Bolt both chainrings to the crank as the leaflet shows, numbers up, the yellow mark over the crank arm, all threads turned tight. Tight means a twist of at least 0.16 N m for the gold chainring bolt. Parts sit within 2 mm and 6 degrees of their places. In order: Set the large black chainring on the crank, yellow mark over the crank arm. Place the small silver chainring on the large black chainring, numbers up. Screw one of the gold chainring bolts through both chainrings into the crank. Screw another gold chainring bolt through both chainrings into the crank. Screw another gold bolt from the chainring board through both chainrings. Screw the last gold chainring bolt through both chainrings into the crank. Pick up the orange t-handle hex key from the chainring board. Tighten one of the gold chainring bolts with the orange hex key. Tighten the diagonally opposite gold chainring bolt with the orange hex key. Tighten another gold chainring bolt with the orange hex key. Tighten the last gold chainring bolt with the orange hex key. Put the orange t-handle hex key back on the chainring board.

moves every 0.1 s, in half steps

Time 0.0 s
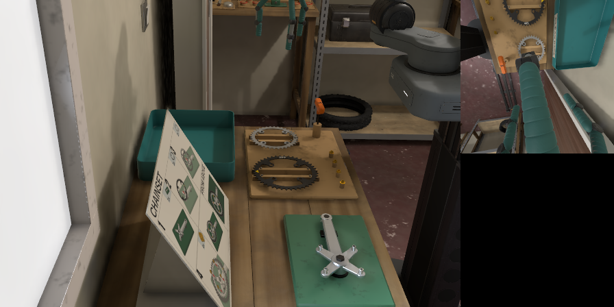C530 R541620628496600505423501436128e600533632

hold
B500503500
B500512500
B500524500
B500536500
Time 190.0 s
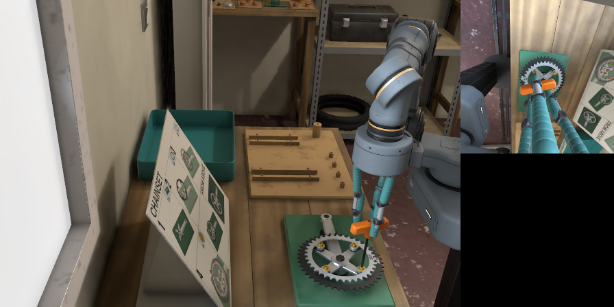C530 R571659462500600500428500430027e595584515

R504504499498600498500
R504504499498600498500
R505504497500598500500
R505504497500598500500
R503504496498600498500e502514498
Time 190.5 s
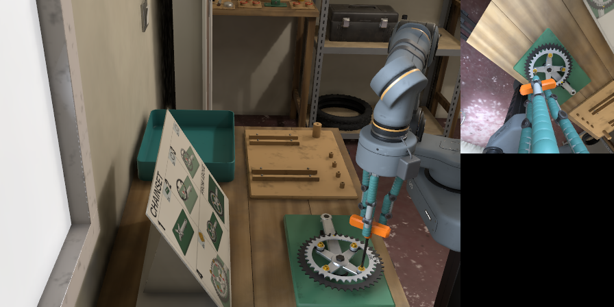C530 R573659462499600500401499515027e596585516

R503504496498600498500
R503504496498596500500
R501504494500588500500
R499504494498582498500
R499504496498578498500
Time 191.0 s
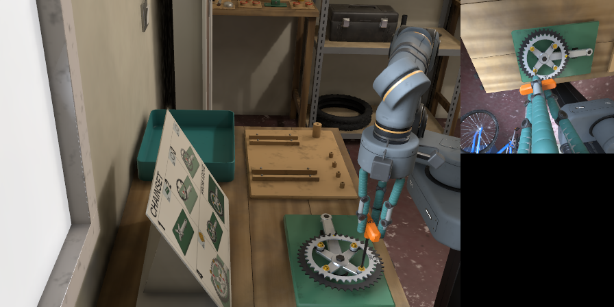C530 R573659460499600500448499585027e596588514

R499504496498578500500
R499504496500578500500
R499504496500576500500
R496504497498576500500
R496504497498578500500e500516498
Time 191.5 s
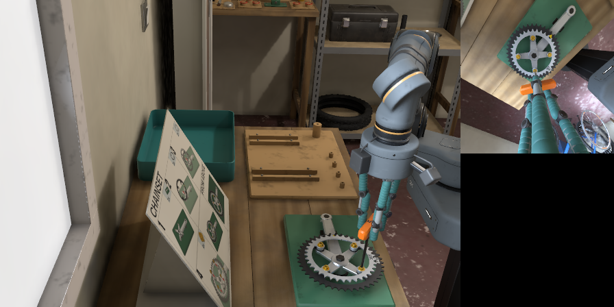C530 R573659460499600501517500599027e596590513

R496504497498578500500
R496504497498576500500
R500500500500496500500
hold
hold
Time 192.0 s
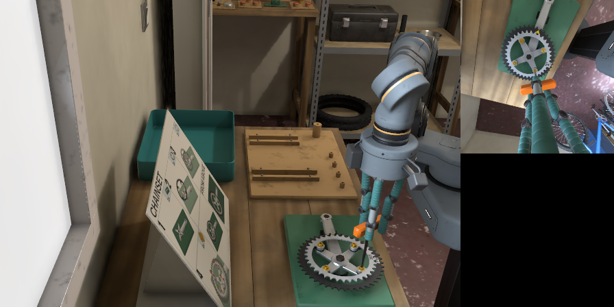C530 R572659459499600501542500591027e595591512

hold
hold
R500492500
R500482500
R500480500
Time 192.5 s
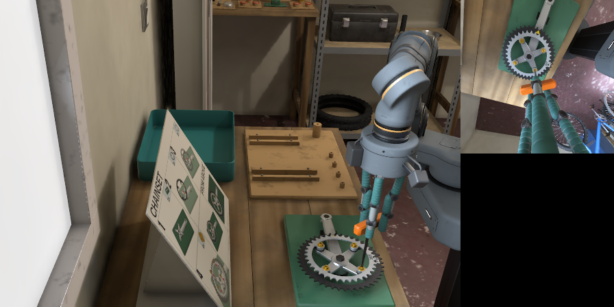C530 R572657459499600501542500591027e595590513

R498486500500496500500
R490492508500474500500
R482494519500446500500
R476496526500418500500
R474496527502402500500
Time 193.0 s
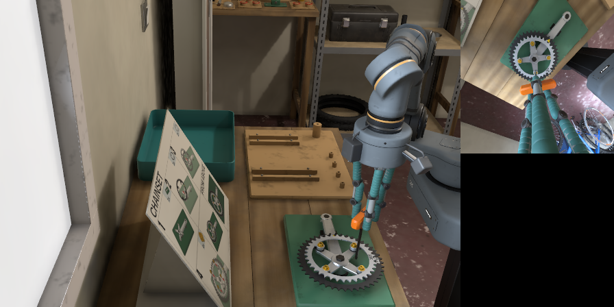C530 R569655463499600500505500600027e594588515

R476498528502394500500
R476498526502392500500
R476498526502390498500e491496513
R477498524502390500500e494500511
R477500524500392500500
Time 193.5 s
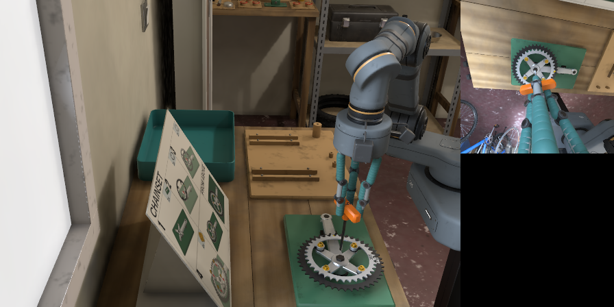C530 R562655470500600501418499557027e592586520

R477500524500392500500
R477502524500390500500
R477502524502390500500
R474502527502398500500
R474502527500408500500
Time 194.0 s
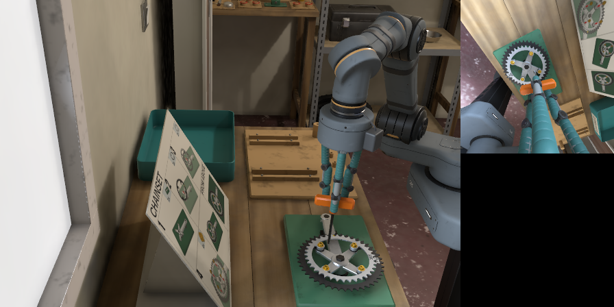C530 R556655477500600500408500461027e590584523

R480502520500430500500
R487502514500456502500
R495500507502478502500
hold
R500500500500500500500
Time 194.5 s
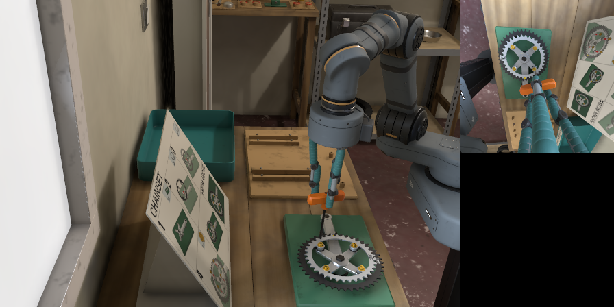C530 R553655480500600501429500429027e590583525

hold
hold
hold
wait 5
R500504500500498500500
R500508500
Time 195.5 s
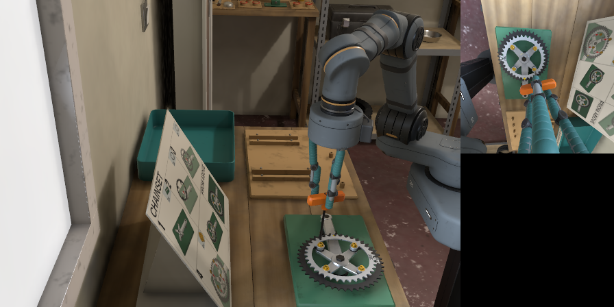C530 R553656480500600500430500429027e590583525

R502510498498498498500
R502512500
R500510502
R500508500
R500506498
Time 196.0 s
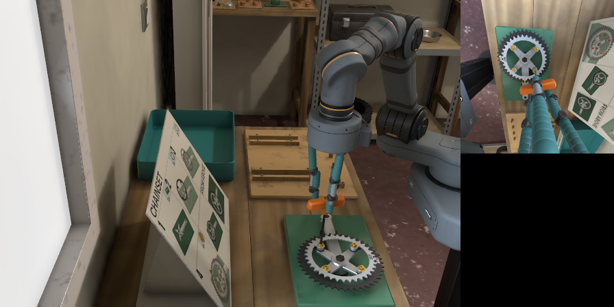C530 R553659480501600500430501429027e589584525

R500506500
hold
R500502500
hold
hold
R502502498500528500500
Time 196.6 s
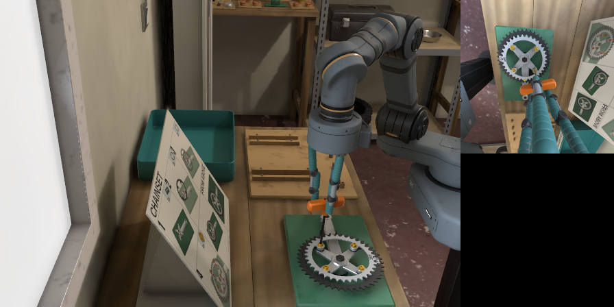C530 R553659480501600500428500430027e589584525

R504504499500558500500
R504504499500578500500e502512502
R504504499500592498500
R504504499498598498500
R504504499498598500500
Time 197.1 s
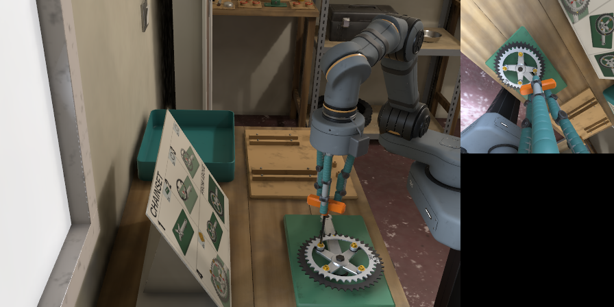C530 R554659480500600500400500503027e590585526

R503504496500598498500
R503504495500600498500
R501504494500600498500
R501504496498598500500
R501504496498598500500
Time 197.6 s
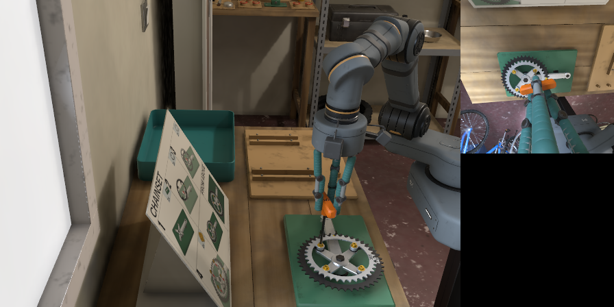C530 R555659479499600500442500582027e590586525

R499504494500598500500
R499504494500598498500e497512493
R499504496498598498500
R498504498498590500500
R498504498498582500500
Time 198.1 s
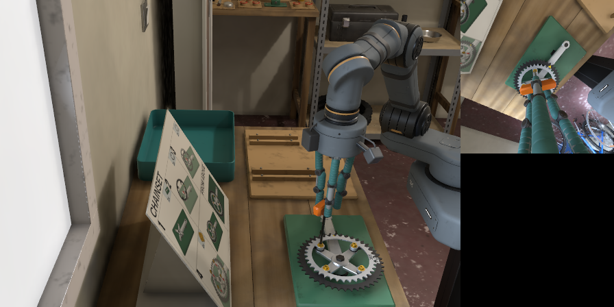C530 R554659478500600501526500597027e590588524

R496504497500578498500
R496504497500578498500
R496504499500580500500e498516498
R498504500498576500500
R500500500500490500500
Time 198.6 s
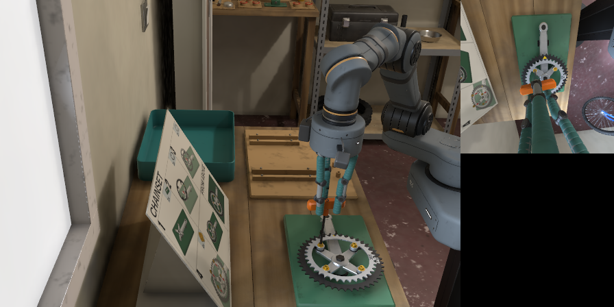C530 R553659477500600501577500564027e589590523

hold
hold
hold
hold
hold
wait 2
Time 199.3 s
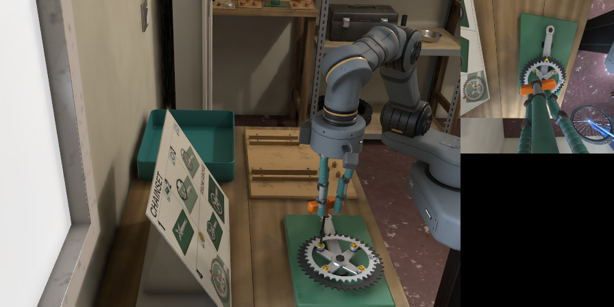C530 R554659477500600501566499576027e589590523

hold
hold
R500490500
R500482500
R500482500
R500484502
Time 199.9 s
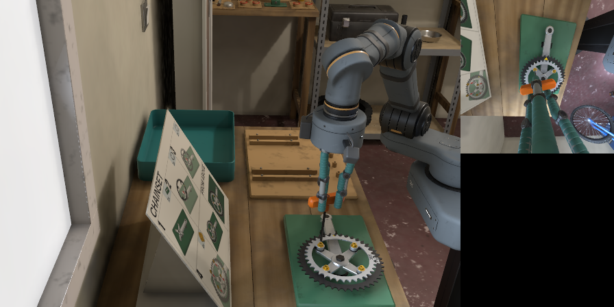C530 R554656477500600501566499575027e589589523

R502474511500496500500
R501462527497494504500
R497460556493488513500
R489466586491482525500
R478474602489478535500
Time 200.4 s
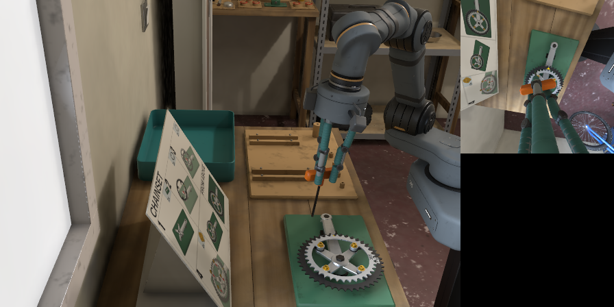C530 R552647492486599495556512582027e598583536

R465482603492476539500
R459490602502478541500
R461494604511480539500
R472496609518480530500
R486496611522482521500
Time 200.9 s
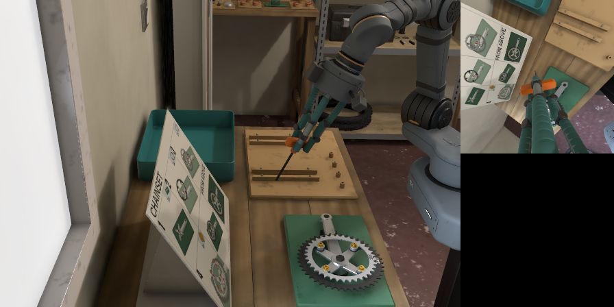C530 R543646521456590495531521593027e620577559

R498498612526484511500
R508498612530484504500
R514500613531484498500
R516500615532484494500
R518500614532484494500
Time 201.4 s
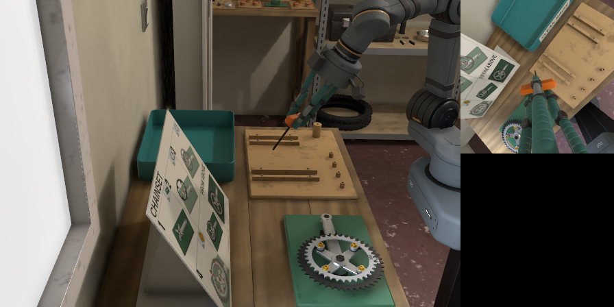C530 R546645552454588511514495599027e632575567

R518500612530484492500
R520500612529486489500
R522500613529484487500
R531500610527484487500
R540498606525482485500
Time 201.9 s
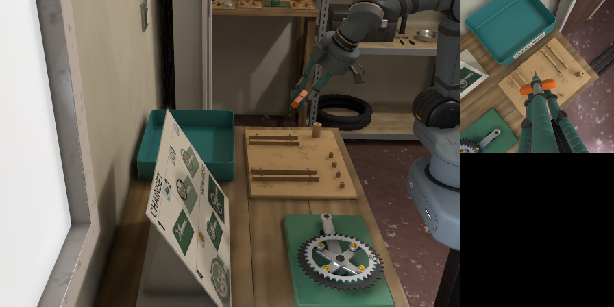C530 R553646582460588527496470595027e639575570

R551498600519480477500
R558502595511480467500
R563504594500476461500
R563506594486474456500
R556510597476474458500
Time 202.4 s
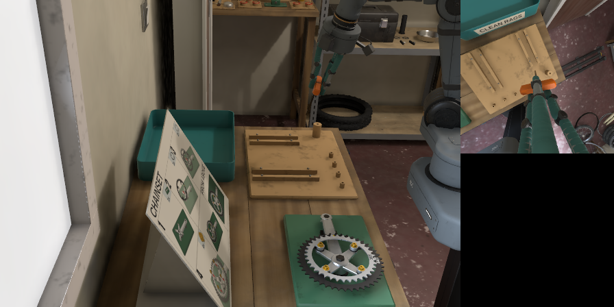C530 R569646608486597518465478591027e637576573

R544518598472474466500
R528528593476478477500e434536583
R518536581484482487500
R510538551493490495500
R502534519500496498500
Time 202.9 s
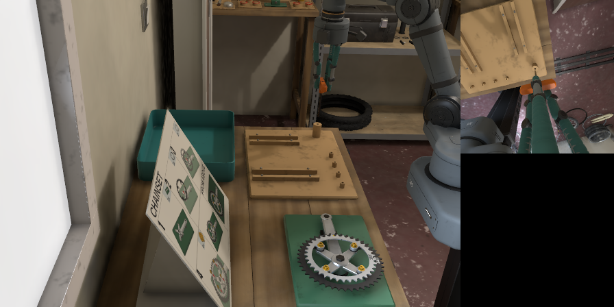C530 R575654628500600499450501587027e621584591

R500518502
R498504498502498500500
hold
hold
hold
hold
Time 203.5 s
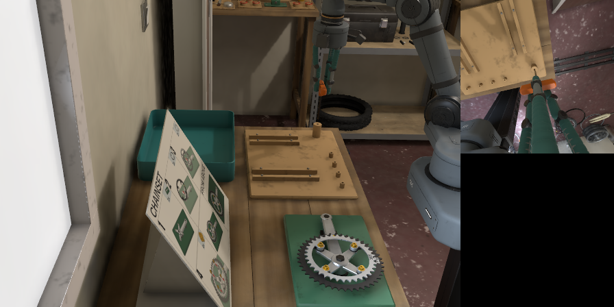C530 R575656627500600500449500586027e621584591

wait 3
R500502500
R500506500500500502500
R500510498
R502510498
R500510500
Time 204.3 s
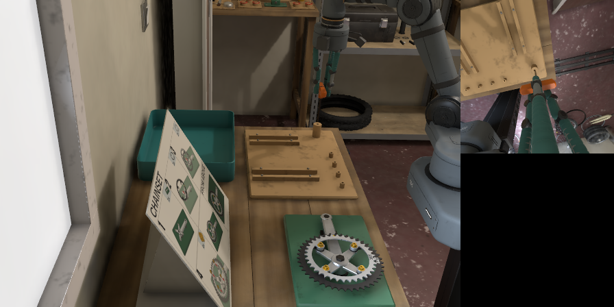C530 R575658627499600500449499586027e622584591

R500510500
R500510500
R500510500
R500510500e496496499
R500510500e496496497
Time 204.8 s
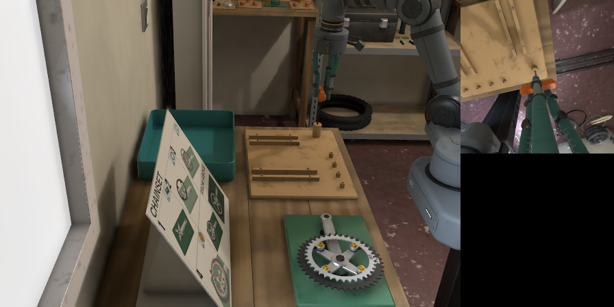C530 R575661627499600500449500586027e622584591

R500508500
hold
R500500500
hold
hold
R500512500
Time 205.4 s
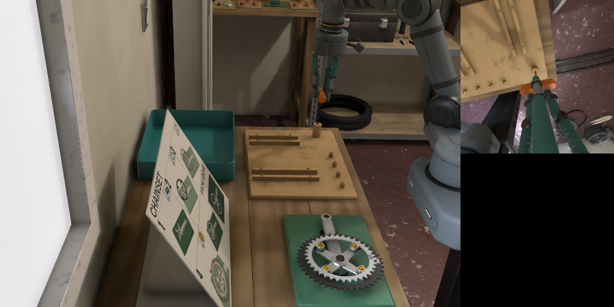C530 R575662627499600500449500586027e621584591

R500524500
R500532500
R500532500
R500530500
R500524500e493500503
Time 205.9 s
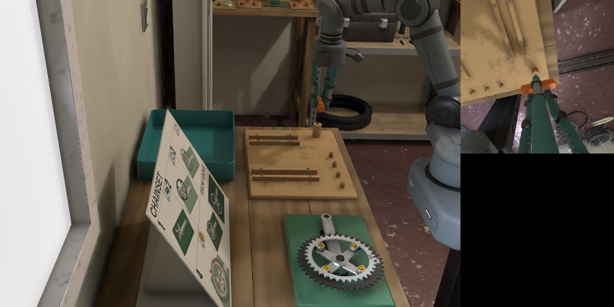C530 R575670627499600500449500586027e621585592

R500514500e494496501
Re496496499
hold
hold
R500502500498500500512
